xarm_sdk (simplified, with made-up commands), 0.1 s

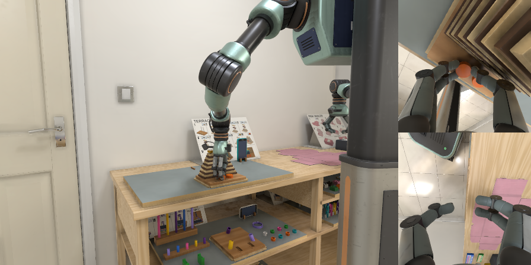R 421 -230 192, 0 0 -100, 87 50 0, 35, tips 0 -26 130, 12 26 131, -12 25 131. L 234 395 52, 0 0 -100, 87 -50 0, 19, tips 0 19 144, 12 -17 146, -12 -18 146. Base. Camera -700 543 326, 99 -6 -10, -7 -100 -2
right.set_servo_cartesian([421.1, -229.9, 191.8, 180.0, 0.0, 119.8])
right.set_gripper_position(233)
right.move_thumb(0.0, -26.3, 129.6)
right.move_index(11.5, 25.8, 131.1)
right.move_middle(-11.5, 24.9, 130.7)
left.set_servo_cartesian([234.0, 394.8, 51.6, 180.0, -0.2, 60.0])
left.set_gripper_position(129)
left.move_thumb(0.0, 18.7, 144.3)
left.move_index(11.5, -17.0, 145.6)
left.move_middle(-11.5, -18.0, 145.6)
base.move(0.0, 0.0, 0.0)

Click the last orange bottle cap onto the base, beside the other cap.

right.set_servo_cartesian([421.9, -229.1, 191.8, 180.1, 0.0, 119.8])
right.move_thumb(0.0, -26.2, 129.6)
right.move_index(11.5, 25.3, 131.0)
right.move_middle(-11.5, 24.9, 130.6)
left.set_servo_cartesian([233.7, 395.0, 48.2, 179.8, 0.0, 60.2])
left.set_gripper_position(41)
left.move_thumb(0.0, 16.7, 143.3)
left.move_index(11.5, -15.6, 145.1)
left.move_middle(-11.5, -16.6, 145.2)
base.move(0.1, 0.0, 0.0)
